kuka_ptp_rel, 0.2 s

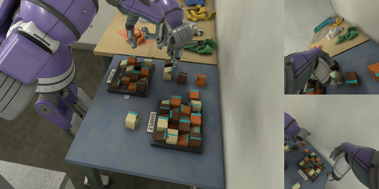R joints 152 86 -97 132 -87 93 -134, 335 -300 410, 1 0 -100, 100 0 1, 51, tips 15 14 124, 24 80 126, 6 80 125, -10 40 66. L joints 100 -2 -110 64 -99 104 -25, 488 23 103, -1 0 -100, -2 -100 0, 51, tips 15 -14 124, 24 -80 126, 6 -80 126, -10 -40 66. Torso joints 514. Base. Camera 298 -804 730, 3 70 -71, 100 -5 -1

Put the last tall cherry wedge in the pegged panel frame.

R: PTP_REL {A1 0.00, A2 -0.03, A3 0.00, A4 -0.05, A5 0.00, A6 -0.01, A7 -0.03}
R: GRIP(51.0)
L: PTP_REL {A1 1.95, A2 0.63, A3 -2.64, A4 3.54, A5 -6.36, A6 -7.07, A7 -13.59}
